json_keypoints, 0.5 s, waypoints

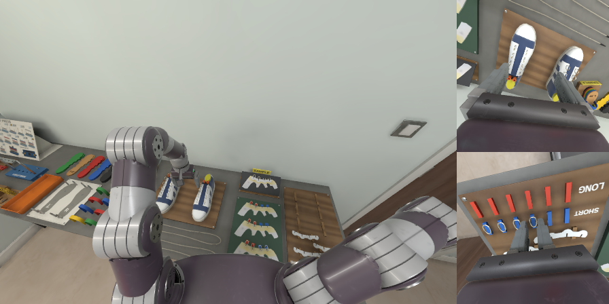R 166 -434 38, 0 0 -100, 18 98 0, 21. L 455 213 251, 0 0 -100, 0 100 0, 94. Base. Camera 24 0 886, 72 2 -69, 2 -100 0
{"right": {"points": [166.2, -434.4, 158.5, 162.3, -454.5, 38.5, 169.4, -414.4, 38.5]}, "left": {"points": [455.1, 213.3, 370.8, 454.9, 270.3, 250.8, 454.8, 156.3, 250.7]}, "base": [0.0, 0.0, 0.000]}

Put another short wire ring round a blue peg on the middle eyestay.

{"right": {"points": [165.9, -434.5, 138.5, 162.4, -454.5, 18.5, 169.3, -414.3, 18.5]}, "left": {"points": [454.7, 213.6, 370.8, 454.6, 270.6, 250.8, 454.6, 156.6, 250.8]}, "base": [0.1, 0.1, 0.000]}
